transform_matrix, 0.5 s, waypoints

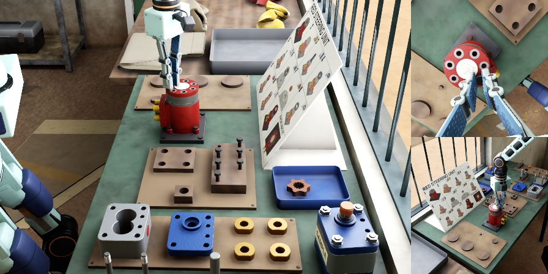R 460 54 968, 0 1 -100, -76 -65 -1, 12. Base. Camera 314 -1095 1527, 16 83 -53, 98 -21 -2
matrix: 0.650 -0.760 -0.003 0.460 -0.760 -0.650 0.012 0.054 -0.011 -0.005 -1.000 0.968; gripper: 0.012
base: 0.000 0.000 0.000

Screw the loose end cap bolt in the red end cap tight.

matrix: 0.951 -0.310 -0.005 0.464 -0.310 -0.951 0.005 0.057 -0.006 -0.004 -1.000 0.968; gripper: 0.027
